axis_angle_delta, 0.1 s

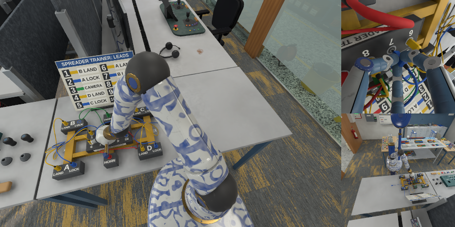R 428 400 882, 33 56 -76, 43 62 65, 6, tips 0 -7 145, 12 5 146, -11 5 146. Base. Camera 11 135 1585, 56 -13 -81, -23 -97 0

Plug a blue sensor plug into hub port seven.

position: 0.0 -0.1 -0.6; gripper: 0.0; thumb: 0.0 0.1 -0.1; index: -2.0 -0.4 -1.1; middle: 2.1 -0.4 -1.2
base: 0.0 0.0 0.0
